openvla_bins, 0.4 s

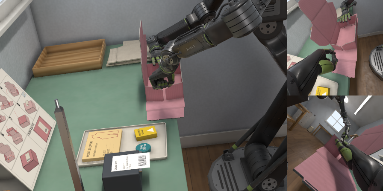R 101 -98 1968, 14 97 -20, 9 -21 -97, 30, tips 56 104 74, 28 144 96, 4 153 102, -18 145 98, -41 121 87. L 93 -10 1563, 22 86 46, 55 28 -78, 0, tips 33 -78 95, 29 -110 122, 6 -40 64, -10 -38 59, -22 -38 54. Base. Camera 1598, -14 -88 -46

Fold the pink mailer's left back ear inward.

128 128 129 128 128 128 78 128 128 128 127 128 128 128 128 128 128 128 128 129 130 127 128 128 129 128 128 128 0 129 136 137 127 125 126 128 128 133 128 128 130 128 128 128 128 128 128
